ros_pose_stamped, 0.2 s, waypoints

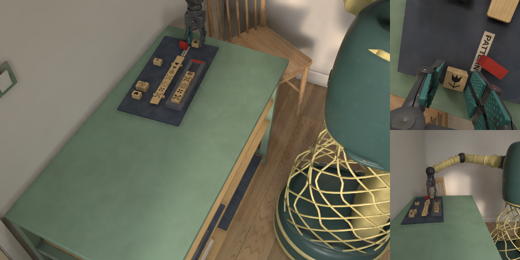R 808 -264 42, 0 0 -100, 100 0 0, 47. Camera 231 1181 1272, 25 -59 -77, -94 -35 -3
pose: {position: {x: 0.8081, y: -0.2642, z: 0.0424}, orientation: {x: -0.706, y: -0.708, z: 0.000, w: 0.001}}
gripper: {position: 0.0471}

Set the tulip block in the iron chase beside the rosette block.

pose: {position: {x: 0.8083, y: -0.2646, z: 0.0418}, orientation: {x: -0.703, y: -0.711, z: 0.000, w: 0.002}}
gripper: {position: 0.0261}
